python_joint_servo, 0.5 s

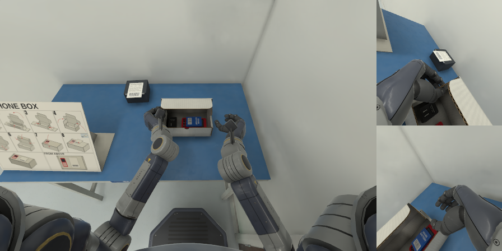R joints -37 -13 7 124 -45 -60 120, 465 -134 966, 78 41 -47, 46 -89 -1, 32, tips 15 24 124, 21 70 125, 3 70 125, -13 71 122, -27 73 109. L joints -10 2 -21 103 -56 -61 141, 542 115 939, 88 -31 -35, -30 -95 10, 0, tips 15 -39 124, 21 -52 126, 4 -53 124, -12 -53 122, -27 -49 109. Torso joints 595. Base. Head 0 55. Camera 103 0 1445, 57 0 -82, 0 -100 0
right.servo_j([-0.642, -0.230, 0.128, 2.160, -0.781, -1.051, 2.098])
right.gripper.move(0.032)
right.move_thumb(0.015, 0.024, 0.124)
right.move_index(0.021, 0.070, 0.125)
right.move_middle(0.003, 0.070, 0.125)
right.move_ring(-0.013, 0.071, 0.122)
right.move_little(-0.027, 0.073, 0.109)
left.servo_j([-0.167, 0.039, -0.367, 1.789, -0.974, -1.060, 2.468])
left.gripper.move(0.000)
left.move_thumb(0.015, -0.039, 0.124)
left.move_index(0.021, -0.052, 0.126)
left.move_middle(0.004, -0.053, 0.124)
left.move_ring(-0.012, -0.053, 0.122)
left.move_little(-0.027, -0.049, 0.109)
torso.move(0.595)
base.move(0.000, 0.000, 0.000)
head.move(-0.001, 0.959)

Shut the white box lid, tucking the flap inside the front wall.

right.servo_j([-0.642, -0.035, 0.326, 2.357, -0.299, -1.302, 1.146])
right.gripper.move(0.053)
right.move_thumb(0.015, 0.013, 0.124)
right.move_index(0.021, 0.081, 0.125)
right.move_middle(0.004, 0.081, 0.125)
right.move_ring(-0.012, 0.082, 0.122)
right.move_little(-0.027, 0.083, 0.110)
left.servo_j([-0.166, 0.042, -0.366, 1.783, -0.959, -1.055, 2.459])
left.move_thumb(0.017, -0.058, 0.117)
left.move_index(0.020, -0.042, 0.121)
left.move_middle(0.004, -0.050, 0.123)
left.move_ring(-0.012, -0.049, 0.120)
left.move_little(-0.027, -0.050, 0.109)
